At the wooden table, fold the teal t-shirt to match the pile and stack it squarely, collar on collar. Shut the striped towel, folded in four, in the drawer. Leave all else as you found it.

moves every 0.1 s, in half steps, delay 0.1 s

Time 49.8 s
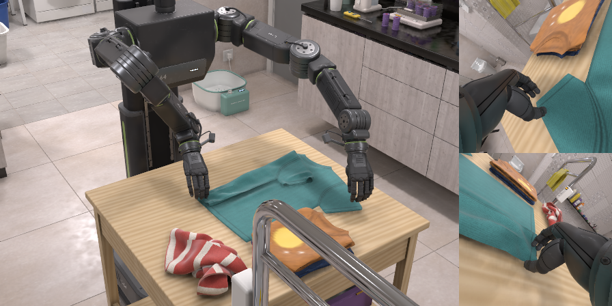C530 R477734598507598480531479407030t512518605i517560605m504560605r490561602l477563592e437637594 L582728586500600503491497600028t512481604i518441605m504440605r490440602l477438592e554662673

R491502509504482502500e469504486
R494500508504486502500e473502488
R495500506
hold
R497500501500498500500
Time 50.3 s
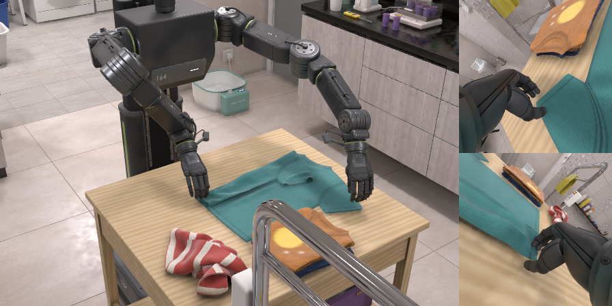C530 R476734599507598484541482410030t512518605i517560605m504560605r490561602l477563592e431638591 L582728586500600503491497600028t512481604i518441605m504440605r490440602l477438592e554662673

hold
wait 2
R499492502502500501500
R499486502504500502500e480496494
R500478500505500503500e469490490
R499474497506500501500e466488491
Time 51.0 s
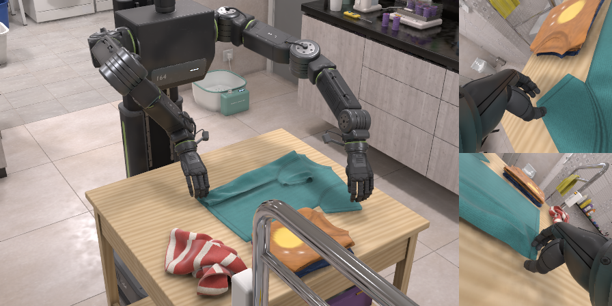C530 R476733599507599485541483411030t512518605i517560605m504560605r490561602l477563592e430637591 L582728586500600503491497600028t512481604i518441605m504440605r490440602l477438592e554662673

R503472495508500502500e469482495
R504472493507500504500e477472497
R509472487509502505500e479474500
R516470479510504503500e474480498
R528472460512510504500e473492495
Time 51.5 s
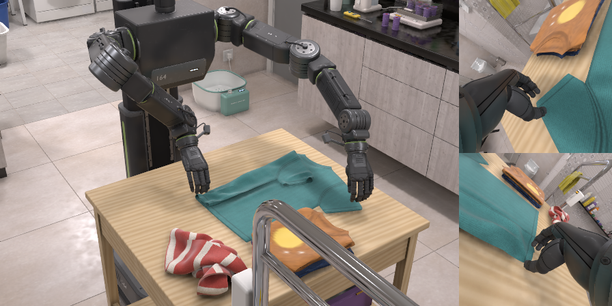C530 R477728598505599490542489410030t512518605i517560605m504560605r490561602l477563592e424634590 L582727586500600503491497600028t512481604i518441605m504440605r490440602l477438592e554661673

R540472442510516503500e474506493
R552476423510524503500e488516493
R559478414510528503500
R564482409510530503500
R562486413508528502500
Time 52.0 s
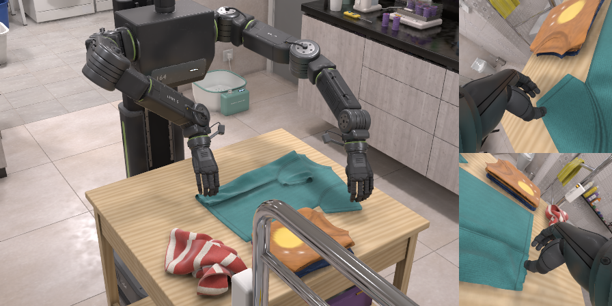C530 R485723586501600497531496405030t512518605i517560605m504560605r490561602l477563592e421634589 L582727586500600503491497600028t512481604i518441605m504440605r490440602l477438592e554662673

R557492422506526501500
R551498429504524500500e549524510
R547504437503524499500e548524512
R541508443503522499500e550528513
R539510448501520498500
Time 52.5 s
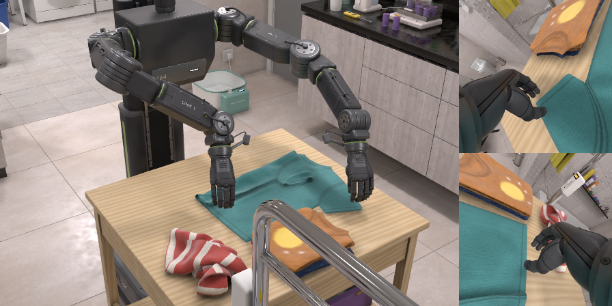C530 R496722570499600502513502401030t512518605i517560605m504560605r490561602l477563592e429638590 L582728586500600503491497600028t512481604i518441605m504440605r490440602l477438592e554662674

R535512455501518498500
R530514459501516498500
R525514466500514500500e529552509
R519514472498510499500e523546508
R514512478498508499500
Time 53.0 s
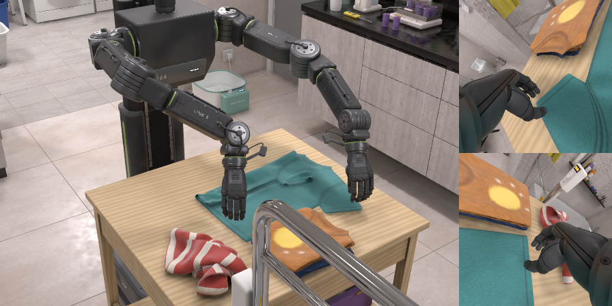C530 R503724562500600504501504400030t512518605i517560605m504560605r490561602l477563592e436644593 L582728586500600503491497600028t512481604i518441605m504440605r490440602l477438592e554661674

R509508487498506499500
hold
hold
hold
hold
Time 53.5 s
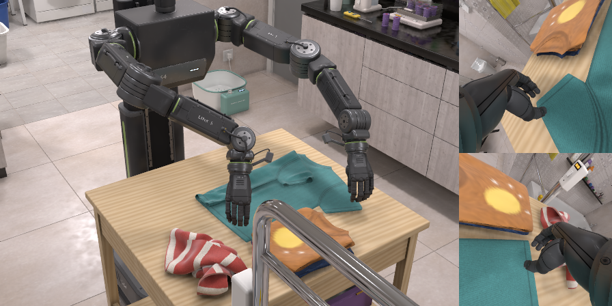C530 R506726558500600504496504400030t512518605i517560605m504560605r490561602l477563592e439649594 L582728586500600503491497600028t512481604i518441605m504440605r490440602l477438592e554661674

R501502498500504500500t500498500i500502500m500502500r500502500l500502500 L496500503
R502506496500508500500 L496504503500498500500
R505512494500512500500t500499500 L495508504
R508516493500516500500 L495512504
R509518491500516500500 L496516503500496500500
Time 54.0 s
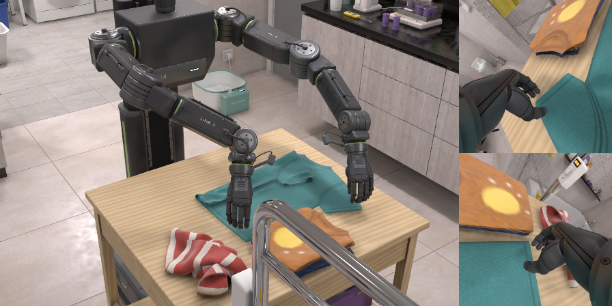C530 R507728557500600504492504400034t512516605i517562605m504562605r490563602l477565592e440650594 L582729586500600503491497600028t512481604i518441605m504440605r490440602l477438592e554662673

R508520493498516499500 L496518503
R505522494498514499500 L496518503498496499500
R502524496498512499500 L495518504498496499500
R501522498500510500500 L495518504498496499500
R498522499 L495518504
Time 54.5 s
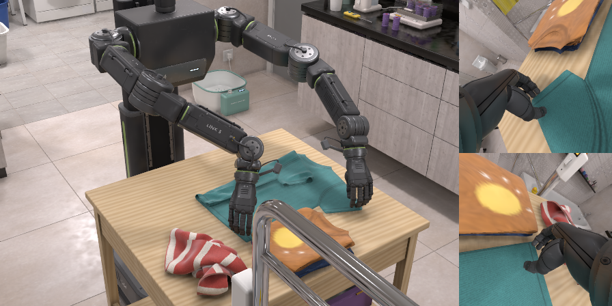C530 R509732555500600503482503402034t512516605i517562605m504562605r490563602l477565592e445655598 L582733586500600503488497599028t512481604i518441605m504440605r490440602l477438592e553664673

R498518499500504500500 L496514503500496500500
R497514501 L496510503
R497508501
hold
Ri500501501m500501501 L496504503
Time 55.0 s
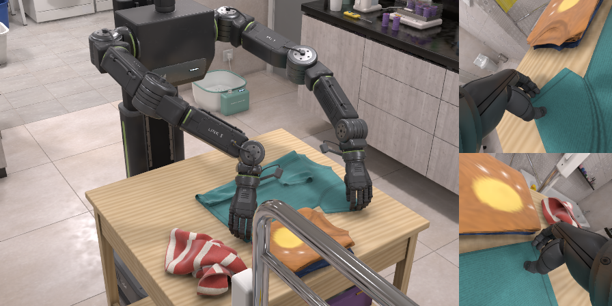C530 R509735555500600503479503402033t512516605i517562605m504562605r490563602l477565592e447658599 L582735586500600502486497599028t512481604i518441605m504440605r490440602l477438592e552666672

hold
Ri501501501 Lm499500500
hold
Ri501502500 Li499499500
R498506504 L497504505i499499501
R499506506t500502500i500499500m500499501r500498500l500498500 L496504507t500498501i500501501m500501501r500502500l500502500
Rt501507499i500496500m500499500r500493500l500493500 Lt501496500i500501500m501501500r500505500l500505500
R500506509t501513498i500492499m500497500 L497504510t501488498i500505499m501503500r500506500l500506500
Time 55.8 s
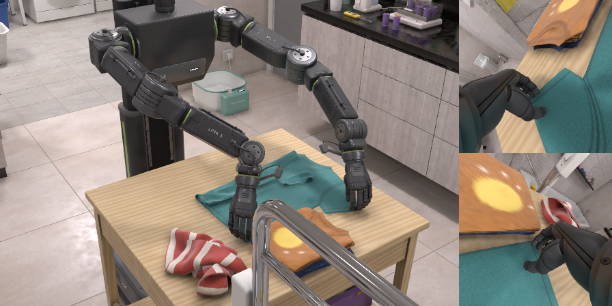C530 R509735555500600503479503402033t512516605i518562605m504562605r490563602l477565592e447659599 L581735586500600502486498599028t512481604i517441606m503441605r490440602l477439592e552666672

R500506509t502518495i500489498m500495499 L497504510t502482495i500510498m500506499r500506500l500506500
R499506511t501515496m500495499r500497500l500497500 L496504512t501484495i500509498m500505499
R499504511t501510497i499493499m500495500r500496500l500496500 L496502512i500507498m500505499r500503500l500503500
R499502511 Lt500495499i500505499m500504500r500503500l500503500
R500502509t500503499i500496499m500497500r500496500l500496500 Lm500503500
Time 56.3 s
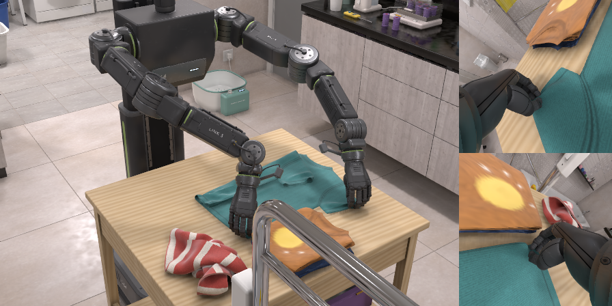C530 R509735556500600503479503402005t514536600i518550603m504555603r490555602l476556592e447659599 L581735587499600503486497599002t514463600i517450603m503447604r490448602l477446592e553665674

R500502509t500503499i500496499m500497500r500497500l501497500 L497500505t500496499i500505499m500502500r500503500l500503500
Rt500502500r500497500l501497500 Lt500495499i500506499m500502500r500503500l500503500
Rt500500501i500499500m500499501 Lt500497499i500505499
Rt499497502i500500501r500498500l500498500 Lt500499500i500504499r500502500
Rt499498501r500498500l500498500 Lt499501501i500503500r500502500l500502500
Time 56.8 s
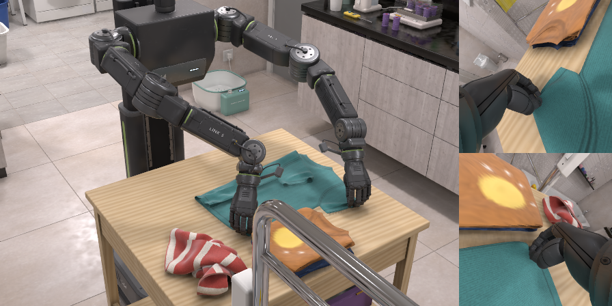C530 R509735557500600503479503402000t514537600i517547603m504551603r490550602l477551592e447658599 L581735588499600503486497599000t514463601i517451604m503451604r490453602l476451592e554665675

Rt499500500i500498500m500499501r500498500l500498500 Lt499503502i500502500m500500501
Rt500500501i500499500r500498500l500498500 Lt499504502i500501500
Rt500498501m500500501 Lr500502500l501502500
Rt500496502i500501501 Lt500503501
Rr500498500l500499500
Rt499496501i500502501 Lt500502501
Rl500498500 Lt499502501i500499501
hold
Rt500498501
Li501500500m500501500r500501500l500501500
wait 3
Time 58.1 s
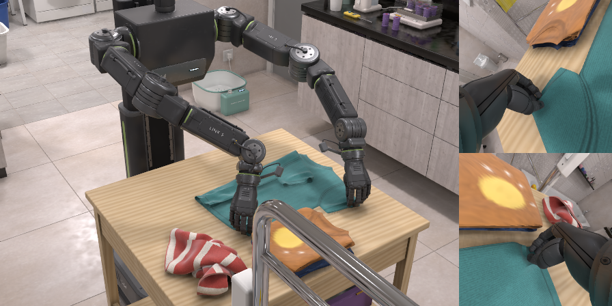C530 R509735558500600503479503402005t513531604i517547604m504550604r490545602l477546592e447658599 L581735588499600503486497599005t513469604i518452605m503452605r490457602l477455592e554665675

hold
R497504501t500498500m500501501l500501500
R498504499t500497501i500503501m500502502r500503500l500503500
R497504496t500493501i501508501m500505501r500509500l500506500
R497504496t500495501i501507501m500504501r500508500l500508500
R496504495t500489500i500512501m499510501r500511500l500511500
R496504495t500494500i500507501m499505501r500503500l500505500
R497504494t500489500i500513501m499511502r500506500l500507500
